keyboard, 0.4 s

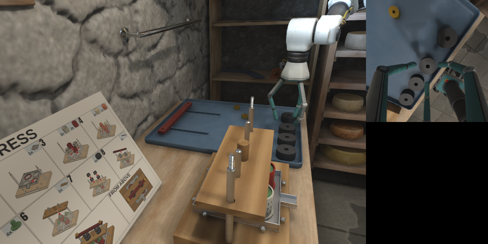R 354 387 785, 0 100 0, 94 0 -35, 67, tips 0 -40 200, 34 20 199, -34 20 199. Base. Camera 453, -3 43 90, 100 6 0

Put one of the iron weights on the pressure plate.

> f1
